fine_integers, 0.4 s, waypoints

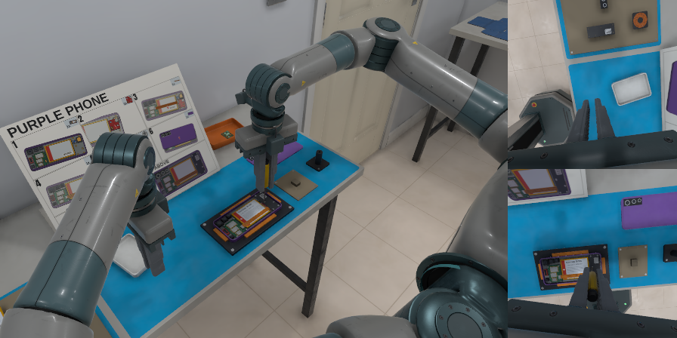R 530 56 927, 1 0 -100, -26 -96 0, 14. L 512 372 939, 0 0 -100, 100 -2 0, 13. Base. Camera 83 537 1545, 53 -53 -66, -70 -71 0
52960,5633,92696,-31119,4197,-107,1408,51236,37231,93929,22456,21950,29,1268,0,0,0

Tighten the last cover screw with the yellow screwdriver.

52914,5554,91912,-24726,19400,-53,12,51324,37252,93861,22462,21957,13,1268,3,-6,1
